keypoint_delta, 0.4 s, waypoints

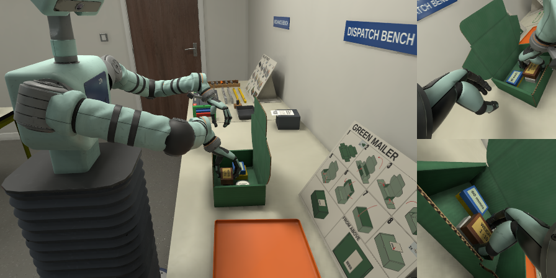R 41 543 885, -4 98 -20, 100 5 2, 41, tips 13 12 104, 18 65 105, 3 65 105. L 28 423 1083, 1 97 -26, -92 11 38, 25, tips 13 -20 104, 17 -58 106, 3 -58 105. Base. Camera 585, -2 41 91, 100 5 0

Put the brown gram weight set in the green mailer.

R500474500494499499507500499t500497500i500504500m500503500 L498512501506493472499492480t500500500i500499499m500499500 B500500500
